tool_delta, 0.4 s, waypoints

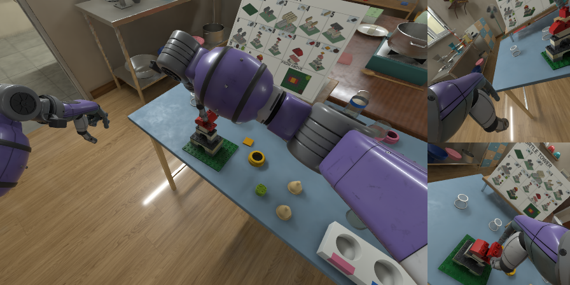R -11 387 409, 1 99 -13, 58 10 81, 15, tips 15 25 124, 15 67 125, 7 45 62, -10 43 56. L -339 428 374, 0 100 0, -26 0 -96, 27, tips 14 -18 124, 15 -76 125, 7 -43 74, -10 -41 66. Base. Head 0 52. Camera 1316, 0 79 62, 100 0 0

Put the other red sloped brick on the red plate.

R500501502500500499485t501517495i503482494m500500500r500500500 L500500500500500500499t500500500i500500500m500500500r500500500 B500500500 E499499
